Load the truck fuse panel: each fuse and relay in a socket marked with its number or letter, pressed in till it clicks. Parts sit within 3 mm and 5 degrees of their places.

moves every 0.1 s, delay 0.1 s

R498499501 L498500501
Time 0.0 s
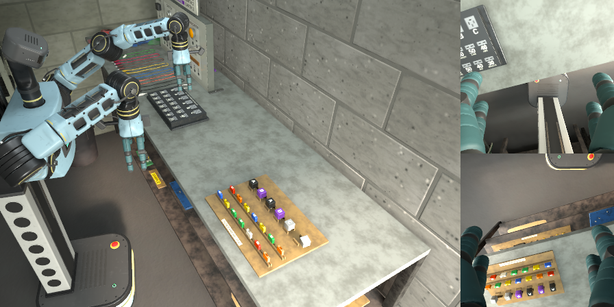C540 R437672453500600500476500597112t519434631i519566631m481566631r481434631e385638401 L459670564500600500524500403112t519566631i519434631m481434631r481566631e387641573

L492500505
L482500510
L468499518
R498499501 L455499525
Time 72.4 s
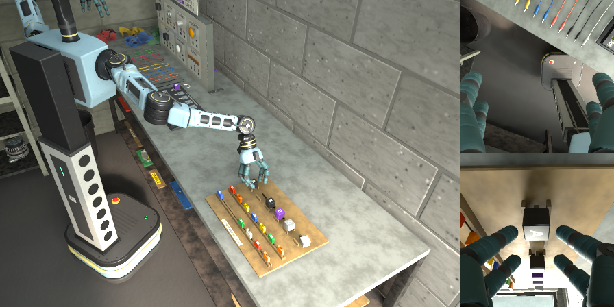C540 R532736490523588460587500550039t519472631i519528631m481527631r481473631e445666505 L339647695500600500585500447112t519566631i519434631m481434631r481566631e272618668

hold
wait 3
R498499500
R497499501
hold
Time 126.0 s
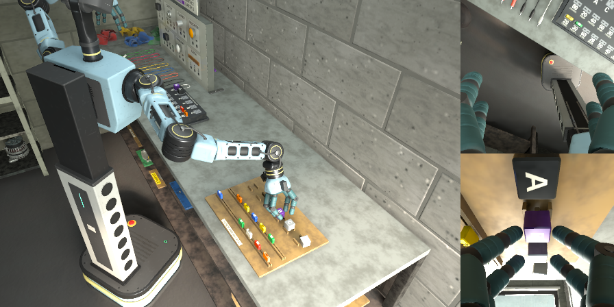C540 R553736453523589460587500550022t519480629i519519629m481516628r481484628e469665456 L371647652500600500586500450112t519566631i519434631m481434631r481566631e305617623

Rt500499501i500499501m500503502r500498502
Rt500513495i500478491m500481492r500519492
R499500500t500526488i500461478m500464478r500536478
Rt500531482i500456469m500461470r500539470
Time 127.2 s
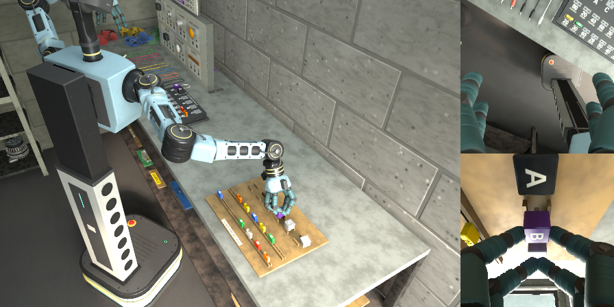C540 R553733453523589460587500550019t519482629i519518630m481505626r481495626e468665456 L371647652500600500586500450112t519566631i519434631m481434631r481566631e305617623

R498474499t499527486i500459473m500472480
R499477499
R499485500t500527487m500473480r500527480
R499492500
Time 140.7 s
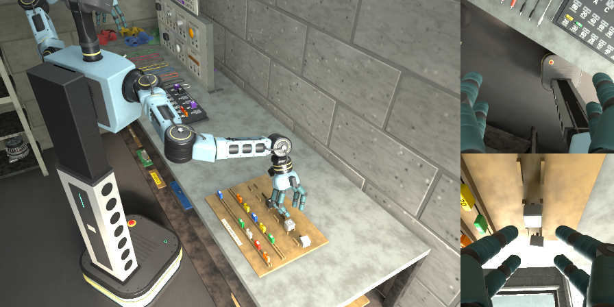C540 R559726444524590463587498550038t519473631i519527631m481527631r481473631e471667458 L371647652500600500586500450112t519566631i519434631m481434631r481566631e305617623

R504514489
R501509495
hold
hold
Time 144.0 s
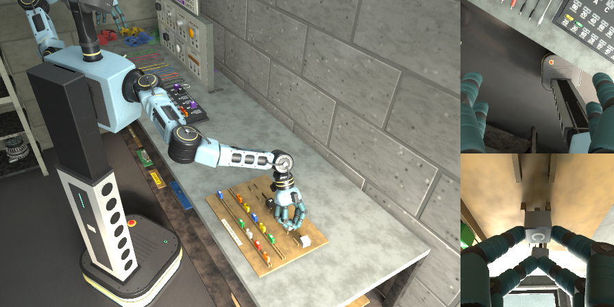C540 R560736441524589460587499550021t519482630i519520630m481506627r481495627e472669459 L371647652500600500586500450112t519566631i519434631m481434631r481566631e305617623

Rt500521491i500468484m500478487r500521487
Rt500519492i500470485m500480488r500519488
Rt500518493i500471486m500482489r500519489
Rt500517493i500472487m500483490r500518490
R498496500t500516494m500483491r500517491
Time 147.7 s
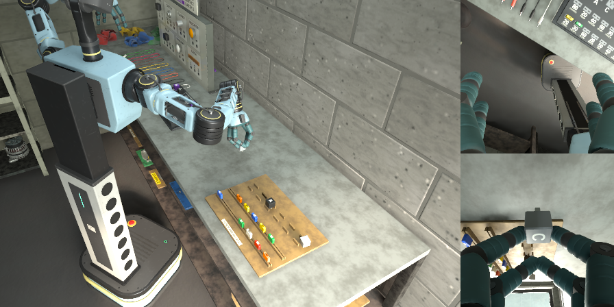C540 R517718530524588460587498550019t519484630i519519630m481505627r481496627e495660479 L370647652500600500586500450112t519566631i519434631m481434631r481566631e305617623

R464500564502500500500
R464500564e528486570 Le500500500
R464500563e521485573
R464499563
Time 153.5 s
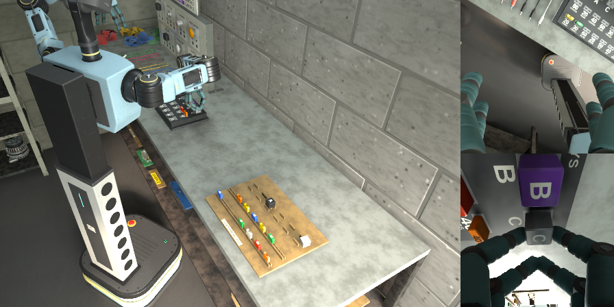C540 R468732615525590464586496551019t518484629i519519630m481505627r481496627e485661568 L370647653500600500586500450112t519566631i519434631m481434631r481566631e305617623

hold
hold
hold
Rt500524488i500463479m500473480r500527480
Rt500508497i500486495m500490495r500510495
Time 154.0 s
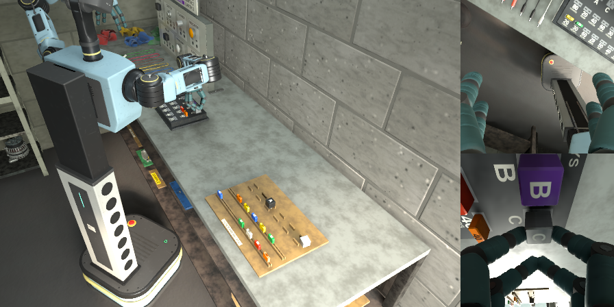C540 R468732615525589463586497551020t518483630i519520630m481505627r481495628e485661568 L370647653500600500586500450112t519566631i519434631m481434631r481566631e304617623

Rt500499500i500501500m500501500r500499500
Rt500497500i500503500m500503500r500497500
R500499499t500496500i500505500m500505500r500496500
Rt500493501i500506500m500513502r500487502
Rm500514503r500485503
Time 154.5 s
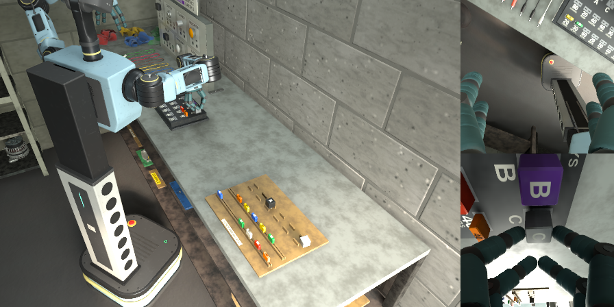C540 R468732615525589463586497551030t518478630i519525631m481511628r481490628e485660568 L370647653500600500586500450112t519566631i519434631m481434631r481566631e304617623

Rt500497501i500500501m500512503
R500499499m500508501r500492501
R500495499i500498500
R500490499r500497500
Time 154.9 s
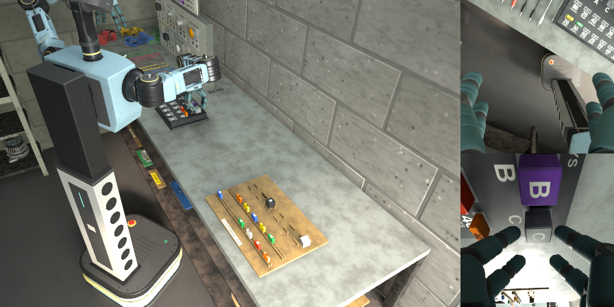C540 R468731615525589463586497551034t518475631i519525631m481523631r481477631e484660568 L370647653500600500586500450112t519566631i519434631m481434631r481566631e304617623

R500483498m500501500
R500477498
R500477499
R501482499
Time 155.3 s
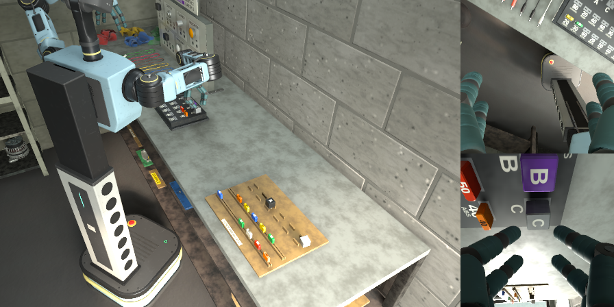C540 R468725615525590463586497551033t518475631i519525631m481524631r481475631e485658567 L370647653500600500586500450112t519566631i519434631m481434631r481566631e304617623

R501489499
hold
R500498498
hold
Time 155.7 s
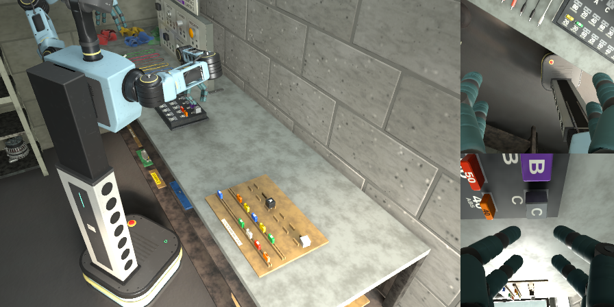C540 R468722615525589463586497551033t518475631i519525631m481524631r481475631e486656567 L370647653500600500586500450112t519566631i519434631m481434631r481566631e304617623

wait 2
B499498505
B497493518
B494487531
B493485535
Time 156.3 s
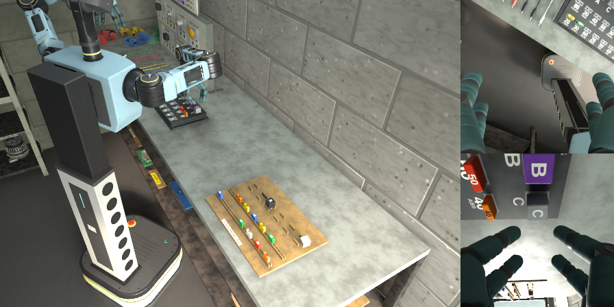C540 R466723616527589464584497554033t518475631i519525631m481524631r481475631e486656570 L367647651500600500588500453112t519566631i519434631m481434631r481566631e302617617

B495489525
hold
hold
R499501503
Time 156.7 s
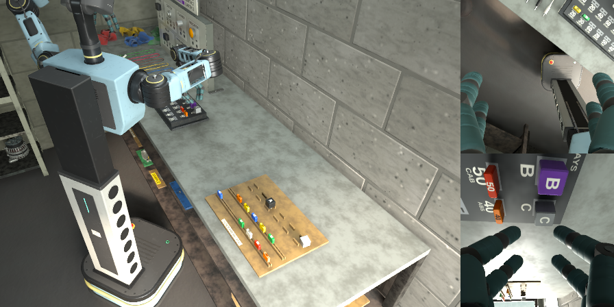C540 R464722617528590466581497559033t518475631i519525631m481524631r481475631e486656572 L363646645500600500591500458112t519566631i519434631m481434631r481566631e300617611

hold
hold
hold
hold
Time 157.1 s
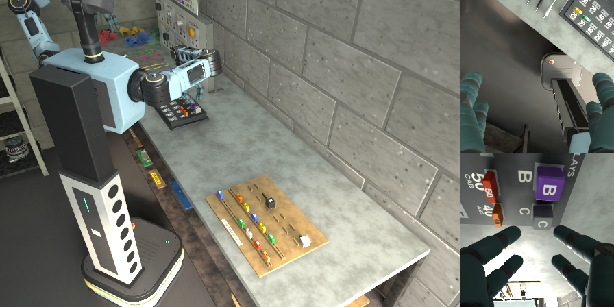C540 R463722618529589465581497559033t518475631i519525631m481524631r481475631e486656572 L362647647500600500591500458112t519566631i519434631m481434631r481566631e300617611

hold
hold
hold
hold
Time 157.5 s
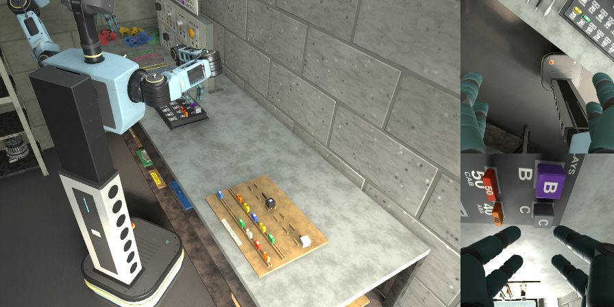C540 R463722618529589465581497559033t518475631i519525631m481524631r481475631e486656572 L363647647500600500591500458112t519566631i519434631m481434631r481566631e300617611

hold
R504499493t500497500i500503500m500503500r500497500
R509500487
R516500478
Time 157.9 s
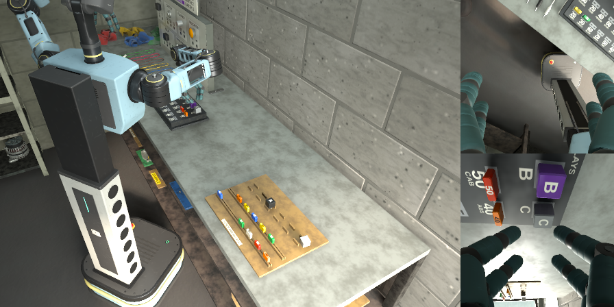C540 R464722617529589466581497559036t518474631i519526631m481525631r481474631e487656571 L363647647500600500591500458112t519566631i519434631m481434631r481566631e300617611

R522500470500501500500
R529499460500502500500
R535499452
R538500446499502500500e535496450
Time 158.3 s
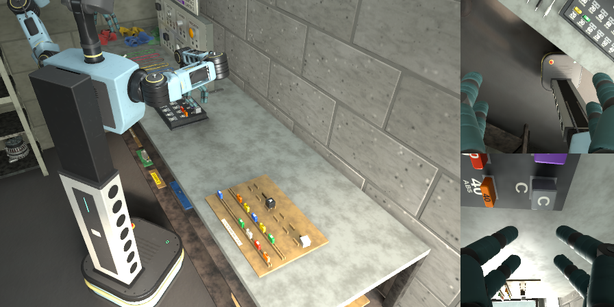C540 R472722607528590466581496558039t518472631i519528631m481527631r481473631e497656560 L363647647500600500591500458112t519566631i519434631m481434631r481566631e300617611

R540500443499502500500e532494445
R540500442499503500500
R539500441
R539499441499503500500
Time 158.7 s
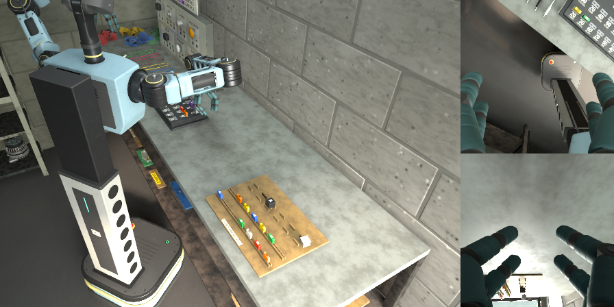C540 R485723589527590465583496556039t518472631i519528631m481527631r481473631e508654540 L363647647500600500591500458112t519566631i519434631m481434631r481566631e300618611

R539499440
R538500440499502500500
R537500439499502500500
R537500439499503500500
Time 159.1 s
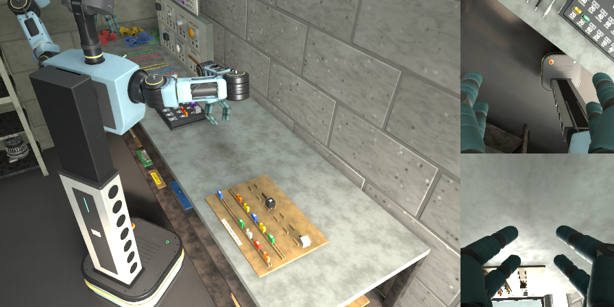C540 R498723569526590465584497554039t518472631i519528631m481527631r481473631e512656516 L363647646500600500591500458112t519566631i519434631m481434631r481566631e300618611

R536499439
R536499439499502500500
R535500439499502500500
R535500438499502500500
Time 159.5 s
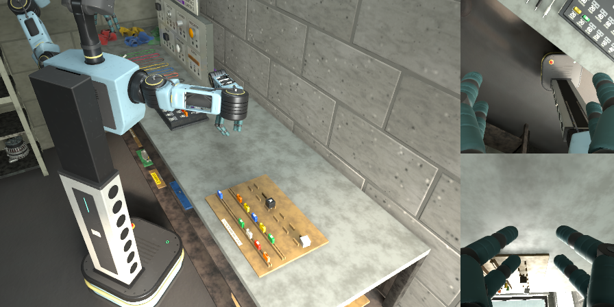C540 R511723549525590464585497552039t518472631i519528631m481527631r481473631e506660492 L363647646500600500591500458112t519566631i519434631m481434631r481566631e300618611

R535500437499502499500
R534499437499502499500e463508449
R533499437498502499500e462507454
R533499437499502499500e462505461
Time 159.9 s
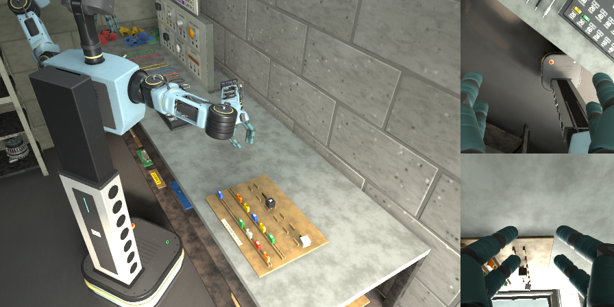C540 R523723529524590463587498550039t518472631i519528631m481527631r481473631e494662473 L363647646500600500591500458112t519566631i519434631m481434631r481566631e300617611

R533500436499503499500e463503466
R532499436e466502473
R531499435499502500500
R531499435499502500500
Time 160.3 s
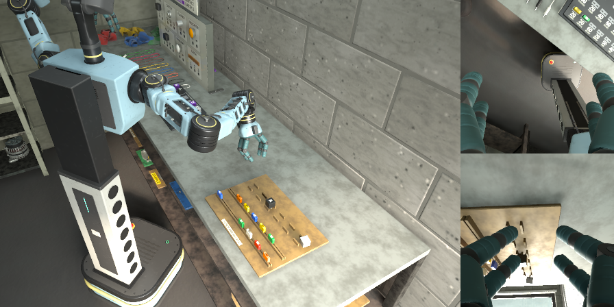C540 R534723508523590462588498547039t518472631i519528631m481527631r481473631e483663462 L363647646500600500591500458112t519566631i519434631m481434631r481566631e300617611

R531500434
R530499434499502499500e481498489
R530499434499502499500e484498491
R529499434499502499500e488501494
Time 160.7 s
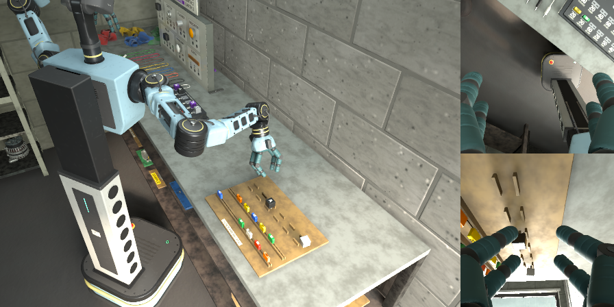C540 R544723487521590461589499545039t518472631i519528631m481527631r481473631e475662458 L363647646500600500591500458112t519566631i519434631m481434631r481566631e300617611

R528499434499502499500
R528499434499502499500
R527499434499502499500
R527499434499502499500
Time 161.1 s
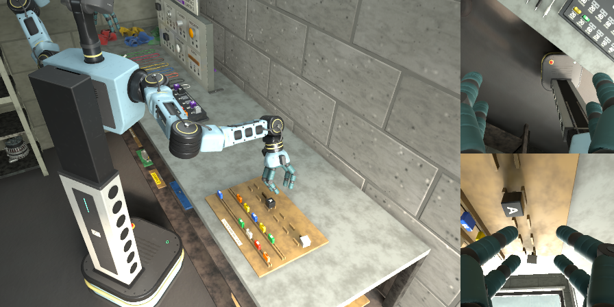C540 R554723466520590461590499543039t518472631i519528631m481527631r481473631e474662457 L363647646500600500591500458112t519566631i519434631m481434631r481566631e300617611

R526499433499502499500e510503505
R525500434499502499500
R524501435499502499500
R521503441
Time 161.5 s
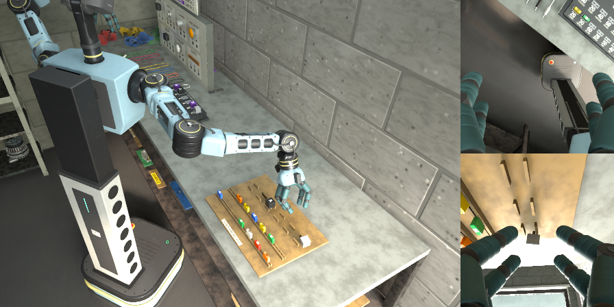C540 R563723444519590460591499541039t518472631i519528631m481527631r481473631e478663459 L363647646500600500591500458112t519566631i519434631m481434631r481566631e300617611

R519507447499501499500
R514512459499501499500
R510516469
R506515481
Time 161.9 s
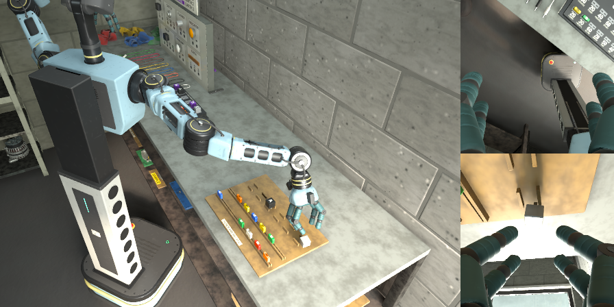C540 R569727427518590460592499539039t518472631i519528631m481527631r481473631e486665465 L363647646500600500591500458112t519566631i519434631m481434631r481566631e300617611

R503512489
R501507495
R500503498499501500500
hold
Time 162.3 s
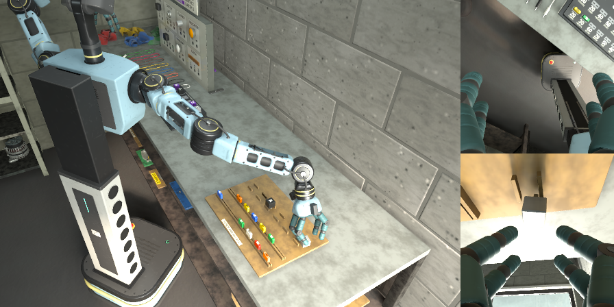C540 R571731424519589459592499539039t518472631i519528631m481527631r481473631e489667468 L363647646500600500591500458112t519566631i519434631m481434631r481566631e300617611

hold
hold
hold
hold
R498499501
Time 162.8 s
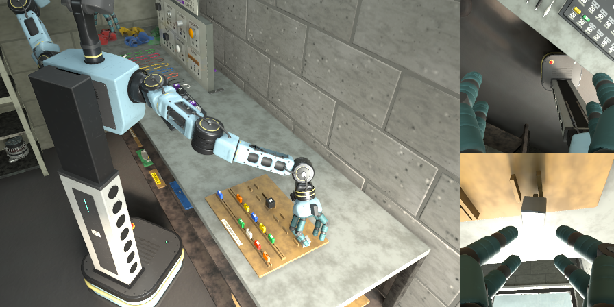C540 R571731424518589459592499538039t518472631i519528631m481527631r481473631e489667468 L363647646500600500591500458112t519566631i519434631m481434631r481566631e300617611

R497499501
hold
hold
hold
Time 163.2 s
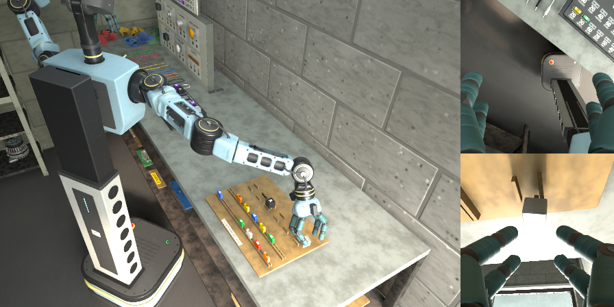C540 R570731424518589459592499538039t518472631i519528631m481527631r481473631e488667467 L363647646500600500591500458112t519566631i519434631m481434631r481566631e300617611

hold
B498499495
B494496483
B490492470
B490491467
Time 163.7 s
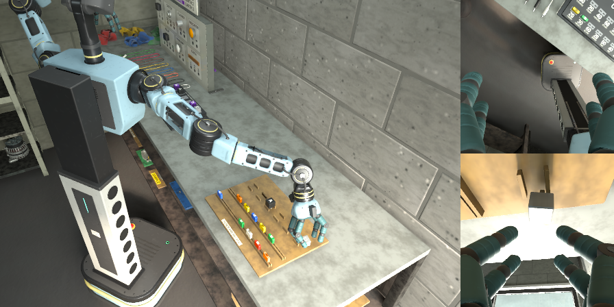C540 R567730417517589458594499535039t518472631i519528631m481527631r481473631e486667460 L367647646500600500589500455112t519566631i519434631m481434631r481566631e305617612

R500502497 B493494478
hold
hold
hold
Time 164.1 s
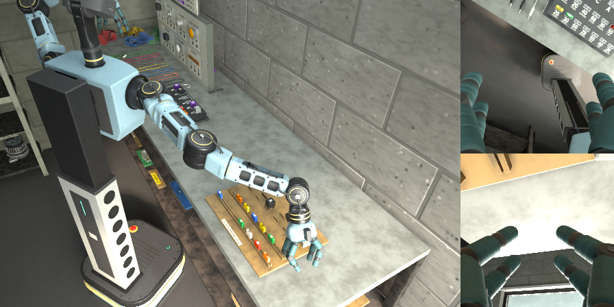C540 R562732402514589458595499530039t518472631i519528631m481527631r481473631e484667453 L375646641499600500587501450112t519566631i519434631m481434631r481566631e309617613

hold
hold
hold
hold
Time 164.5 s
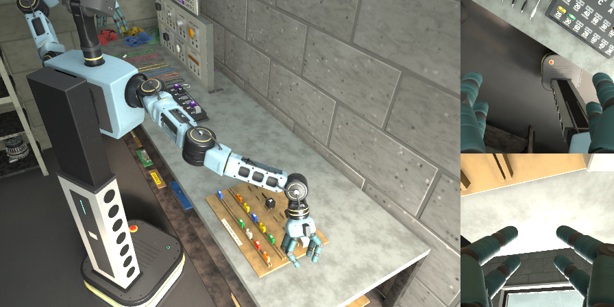C540 R562731404514589457595499530039t518472631i519528631m481527631r481473631e484667454 L374647643500600500587500450112t519566631i519434631m481434631r481566631e309617613

hold
hold
hold
hold
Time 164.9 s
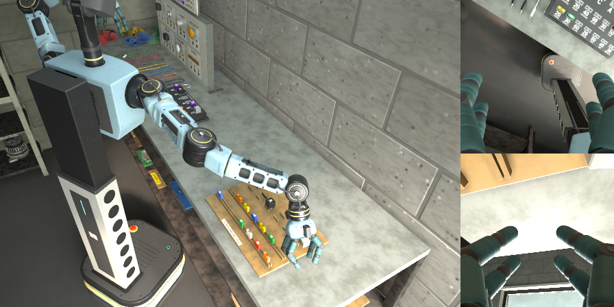C540 R562731403514589457595499530039t518472631i519528631m481527631r481473631e484667454 L374647643500600500587500450112t519566631i519434631m481434631r481566631e309617613

hold
R499494500500499500500
R499488501500497500500
R500486503500493499500
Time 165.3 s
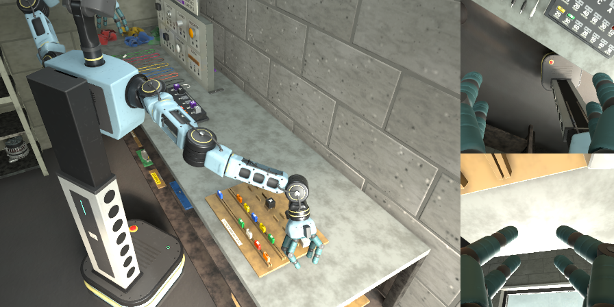C540 R562730403515589457595499531039t518472631i519528631m481527631r481473631e483666453 L375647642500600500587500450112t519566631i519434631m481434631r481566631e309617613

R500487504499489499500
R501489505499483499500 L498500500
R503489507499479499500
R504490509500477498500
